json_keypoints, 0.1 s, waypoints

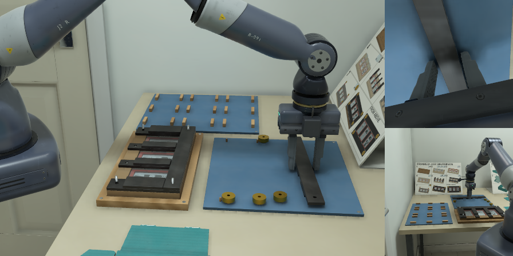R 593 -311 17, -1 1 -100, 84 -54 -1, 38. Base. Camera -37 -962 480, 46 80 -40, 86 -50 -2
{"arm": {"points": [593.6, -312.1, 137.0, 568.3, -295.2, 17.3, 617.3, -327.0, 16.7]}, "base": [0.0, 0.0, 0.000]}

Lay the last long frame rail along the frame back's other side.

{"arm": {"points": [592.8, -311.5, 137.3, 574.4, -299.0, 17.4, 610.6, -322.9, 17.2]}, "base": [0.9, 0.2, 0.000]}
